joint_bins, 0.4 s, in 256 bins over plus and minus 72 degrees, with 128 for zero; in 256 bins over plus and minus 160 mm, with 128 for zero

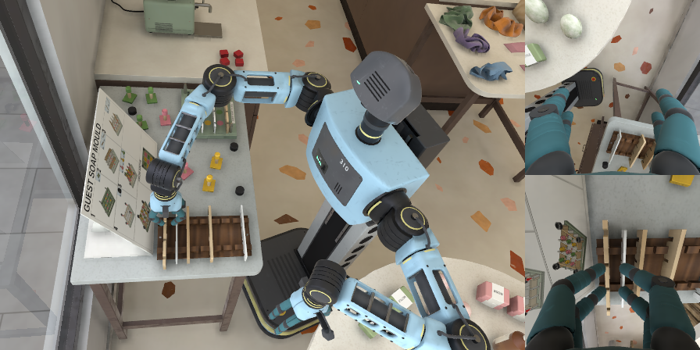R joints 95 23 -103 73 -82 82 67, 551 -111 961, -2 -1 -100, -95 31 2, 17, tips 19 -16 131, 19 17 131, -19 16 131, -19 -17 131. L joints 95 84 -82 133 -81 99 47, 345 297 1049, 0 0 -100, 100 -5 0, 112, tips 19 66 131, 19 -66 131, -19 -66 131, -19 66 131. Torso joints 724. Base. Camera 691 454 2031, -35 -46 -81, -90 41 16

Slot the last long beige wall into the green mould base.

125 123 128 121 127 126 126 40 128 128 128 128 128 128 128 128 128 128 128 128 128 128 128 128 128 128 128 255 128 128 128 128 128 128 128 128 128 128 128 128 128 128 128 128
